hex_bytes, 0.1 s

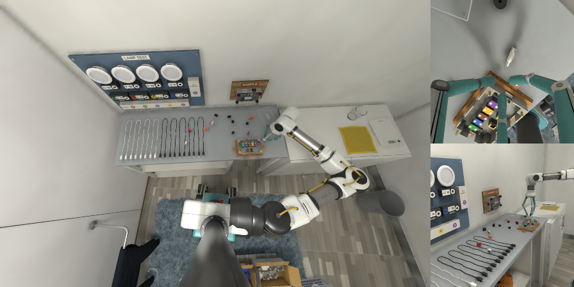R 340 976 387, -13 99 -3, 17 -1 -99, 25, tips 0 -19 200, 17 9 199, -16 10 199. Base. Camera 1041, 0 94 34, 100 0 0

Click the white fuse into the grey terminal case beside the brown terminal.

85780D8137FE8167ACDB0800800800800800800800800800800800800
